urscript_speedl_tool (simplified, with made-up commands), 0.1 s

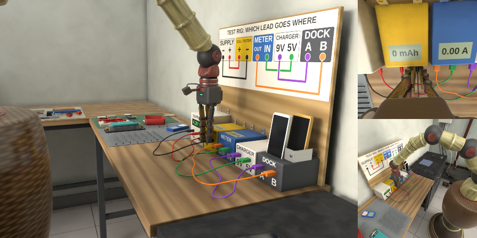R 101 267 994, 0 100 0, 38 0 -92, 10. Base. Camera 328, 0 20 98, 100 0 0

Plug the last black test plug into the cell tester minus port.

speedl(in_tool([-0.032, 0.006, 0.012, 0.01, -0.10, -0.02]), a=5)
rq_move(255)
set_base([0.000, 0.000, 0.00])
